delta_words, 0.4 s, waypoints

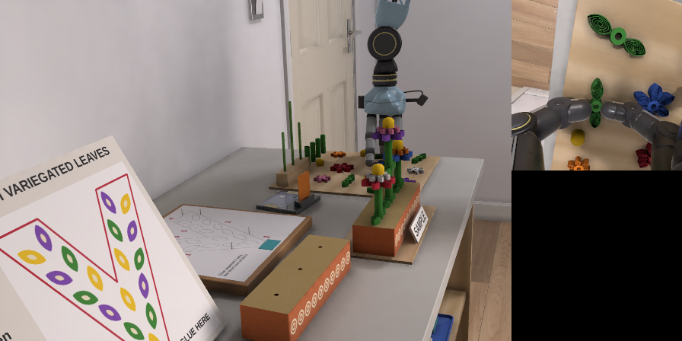R 298 426 1464, -1 100 -6, -24 -6 -97, 10, tips 0 -18 159, 30 121 160, 0 15 161, -30 124 157. Camera 442, -2 29 96, 100 7 0

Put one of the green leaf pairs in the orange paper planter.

R up 10 ccw 1 close 10t500503498i500494504m500496498r500488509
